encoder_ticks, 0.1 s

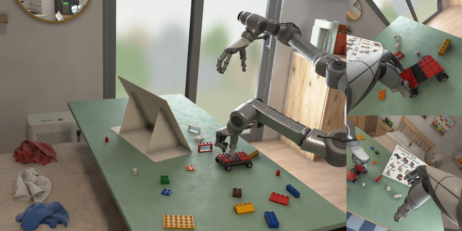R joints 66 108 -49 106 -81 68 -159, 495 -442 334, 0 0 -100, 100 0 0, 104, tips 9 -10 133, 25 112 135, 6 113 135, -11 113 131. L joints 68 7 -48 67 75 -72 -29, 650 -169 56, 0 0 -100, -1 100 0, 18, tips 16 -27 122, 17 -75 124, 7 -47 80, -11 -43 71. Torso joints 642. Base. Camera 1433 1097 749, -37 -86 -34, -93 37 6
2802,3274,1496,3248,1130,2821,242,104,9,-10,133,25,112,135,6,113,135,-11,113,131,2826,2132,1506,2813,2907,1232,1718,18,16,-27,122,17,-75,124,7,-47,80,-11,-43,71,642,0,0,2048

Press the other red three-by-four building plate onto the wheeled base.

2802,3274,1496,3248,1130,2821,241,104,9,-10,133,25,112,135,7,113,135,-11,113,131,2822,2128,1503,2805,2904,1238,1711,18,15,-27,122,17,-75,124,7,-47,80,-11,-44,72,642,0,0,2048
